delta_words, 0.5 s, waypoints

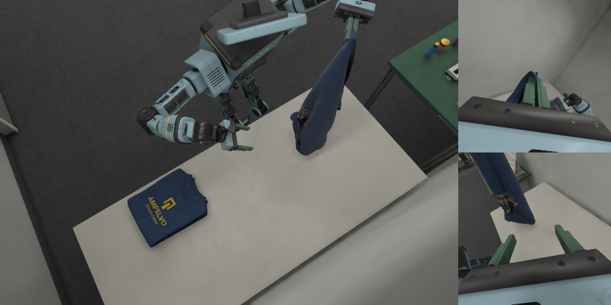R 13 1179 511, 81 58 10, 12 0 -99, 80. L 332 810 686, -24 17 -96, -96 -17 21, 3. Base. Camera 1623, -5 93 36, 100 5 0

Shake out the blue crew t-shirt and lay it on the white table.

L left 2 down 5 near 1 tipnear 2 cw 7 tipright 15 close 3
